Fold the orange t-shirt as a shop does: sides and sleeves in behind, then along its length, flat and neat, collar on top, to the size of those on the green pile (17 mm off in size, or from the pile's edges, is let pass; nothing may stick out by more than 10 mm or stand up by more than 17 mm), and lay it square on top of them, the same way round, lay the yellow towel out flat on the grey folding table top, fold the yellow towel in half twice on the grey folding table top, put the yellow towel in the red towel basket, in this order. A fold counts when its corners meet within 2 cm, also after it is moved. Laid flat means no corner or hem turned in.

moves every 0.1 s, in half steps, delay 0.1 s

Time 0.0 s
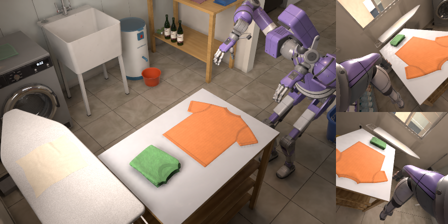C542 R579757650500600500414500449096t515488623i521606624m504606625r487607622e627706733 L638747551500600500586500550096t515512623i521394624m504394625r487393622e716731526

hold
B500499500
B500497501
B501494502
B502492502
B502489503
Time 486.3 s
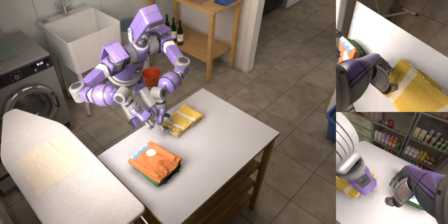C542 R463786547516597520578500437036t515521624i521572626m504573625r488573622e368756580 L491812567565576503561446558030t515476624i521431625m504432625r487430622e512759641

L503498503
L503496503
L503496503
Li500501500
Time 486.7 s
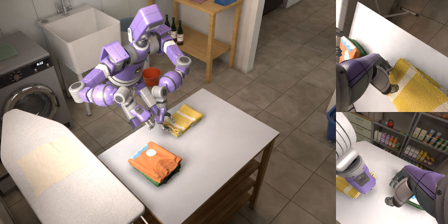C542 R463786547516597520578500437036t515521624i521572626m504573625r488573622e368756580 L492811568564577502562447558032t515477624i521430625m504430625r487430622e514759642

L500498500499500502500
L498492499497500503500
L495488496495500506500
L494486495493500505500
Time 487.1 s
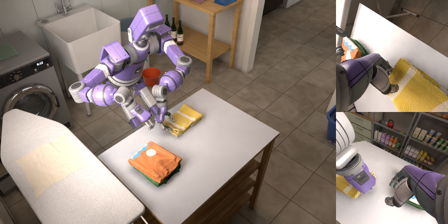C542 R463786547516597520578500437036t515521624i521572626m504573625r488573622e368756580 L492810567563578501562449559031t515477624i521430625m504430625r487430622e515759642

L494486495493500505500
L494484492494500508500e507490504
L494484492494500508500e509486505
L494486495494500508500e510484503
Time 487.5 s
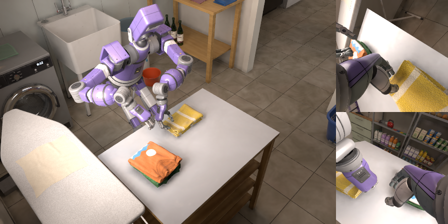C542 R463786547516597520578500437036t515521624i521572626m504573625r488573622e368756580 L490807566559581497565455561031t515477624i521430625m504430625r487430622e516758643

L495486496494500508500e512484505
L502480501491500511500
L506476508487500513500
L510476510486500514500e543492527
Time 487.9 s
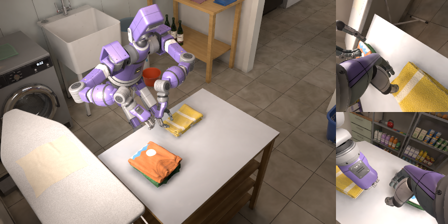C542 R463786547516597520578500437036t515521624i521572626m504573625r488573622e368756580 L490803565553584492568464564031t515477624i521430625m504430625r487430622e520755644

L508474509485500516500e544484531
L507474511486500517500e542490531
L507476511487500515500
L505484507492500509500
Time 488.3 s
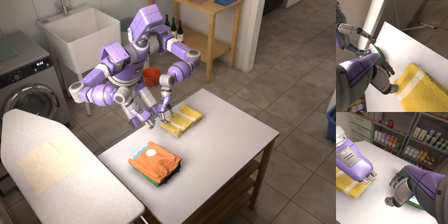C542 R463787547516597520578500437036t515521624i521572626m504573625r488573622e368756580 L491797567543589482571479567031t515477624i521430625m504430625r487430622e529753651

hold
L500500500500500500500
hold
L502500501500498500500
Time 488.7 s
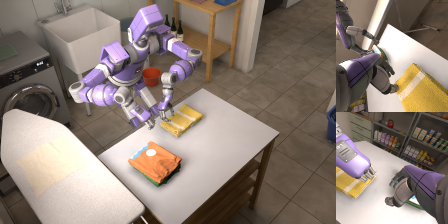C542 R463787547516597520578500437036t515521624i521572626m504573625r488573622e368756580 L491796568540589480572483567031t515477624i521430625m504430625r487430622e532753653

R503500503499500502500 L508496506499488504500
R508500506497502503500 L514492511498476509500
R511500509497504503500 L517488517498470512500
R509500508496504502500 L519488518497470513500
